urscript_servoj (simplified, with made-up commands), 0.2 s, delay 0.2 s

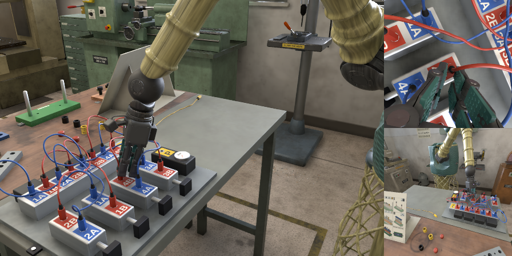R joints 139 5 -28 110 43 -19 -39, 699 -517 88, 25 -12 -96, -40 -92 1, 14. Torso joints 635. Camera 1036 171 548, -57 -71 -42, -77 63 -1
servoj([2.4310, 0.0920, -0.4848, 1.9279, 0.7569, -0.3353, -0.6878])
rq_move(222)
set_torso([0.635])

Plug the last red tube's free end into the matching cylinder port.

servoj([2.4311, 0.0920, -0.4857, 1.9270, 0.7565, -0.3368, -0.6875])
rq_move(188)
